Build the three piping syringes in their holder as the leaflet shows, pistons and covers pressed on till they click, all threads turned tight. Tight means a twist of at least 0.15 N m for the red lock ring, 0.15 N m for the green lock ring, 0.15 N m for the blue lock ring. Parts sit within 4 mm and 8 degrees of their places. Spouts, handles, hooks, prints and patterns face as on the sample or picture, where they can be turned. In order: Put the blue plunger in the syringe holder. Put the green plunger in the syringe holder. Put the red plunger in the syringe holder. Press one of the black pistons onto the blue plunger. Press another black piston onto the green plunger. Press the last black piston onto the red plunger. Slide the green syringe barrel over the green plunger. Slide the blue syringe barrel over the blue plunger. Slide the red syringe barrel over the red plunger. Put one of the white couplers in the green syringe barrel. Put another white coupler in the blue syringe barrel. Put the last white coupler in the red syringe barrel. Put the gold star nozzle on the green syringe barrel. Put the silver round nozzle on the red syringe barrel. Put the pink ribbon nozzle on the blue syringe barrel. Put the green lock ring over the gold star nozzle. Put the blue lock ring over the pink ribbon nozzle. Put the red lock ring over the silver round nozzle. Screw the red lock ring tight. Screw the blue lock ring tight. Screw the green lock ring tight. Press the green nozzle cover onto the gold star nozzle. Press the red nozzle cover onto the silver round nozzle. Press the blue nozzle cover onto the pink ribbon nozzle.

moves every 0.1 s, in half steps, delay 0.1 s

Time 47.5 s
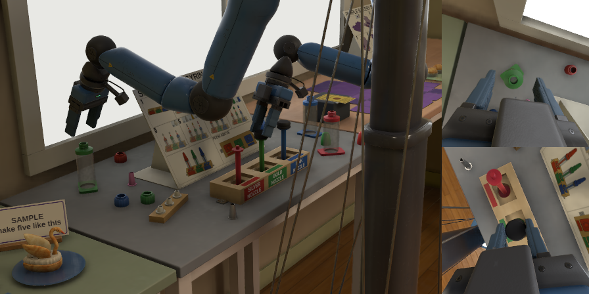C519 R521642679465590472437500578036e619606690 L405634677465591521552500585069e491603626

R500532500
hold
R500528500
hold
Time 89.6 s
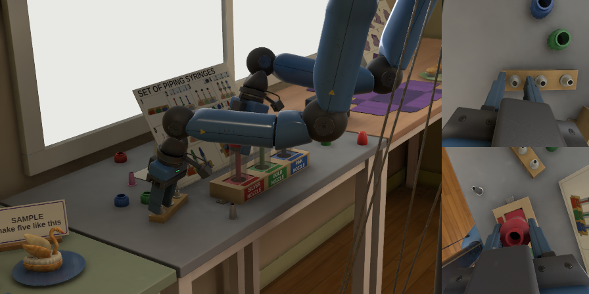C519 R505647658470591473433500574045e601606682 L458669625474595516552500586035e552610602

hold
hold
R500500500
R500496500 L500496500
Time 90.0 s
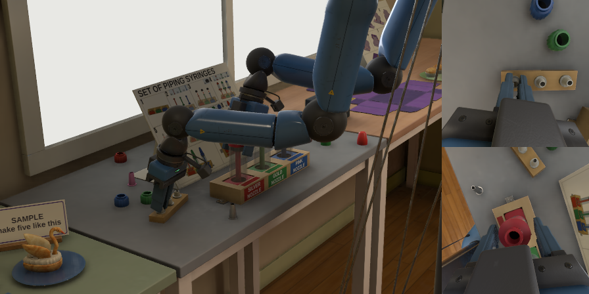C519 R505647658470592473433500574063e601606682 L458669625474595516552500586012e552610602

R500482500 L502482500
R500464500 L507464508
R500438500 L521452535500502500500
R499420504500500500471 L535448565500506500500
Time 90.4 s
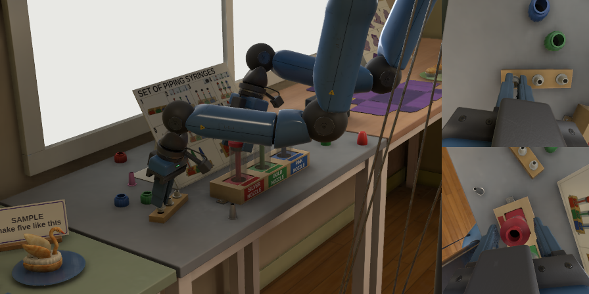C519 R505641658470592473433500574063e600605681 L459663626474595516552500586012e553610602

R499434522500502500500 L549448586500512500500
R498462545500504498500 L556450598500514500500
R494494572501506496500 L560450599500514498500
R491520596501510496500 L567452597500516498500
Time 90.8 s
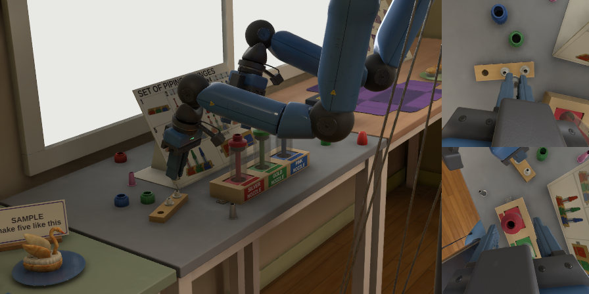C519 R505630663470592474434500575063e597604683 L468653643474595517558501582012e556611604

R491538607503510497500 L574452590500516498500
R493546607503510497500 L582452584502516498500
R494546603502510498500 L592450574502516498500
R494544593502510498500 L601450563500516500500
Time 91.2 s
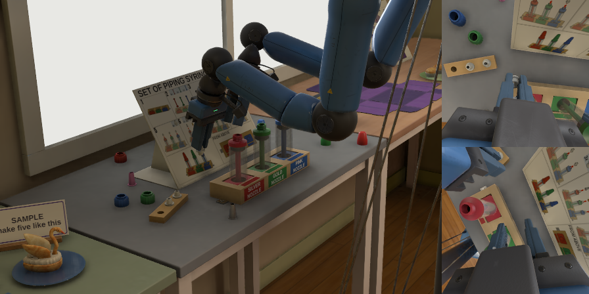C519 R503637686471593477440501580034e596604689 L484642663477595520567500575012e558611605

R495532569502506498500 L605452554500516500500
R496520544 L606454548502516498500
R498508520502502500500 L601462543500512498500
L590472536500510498500
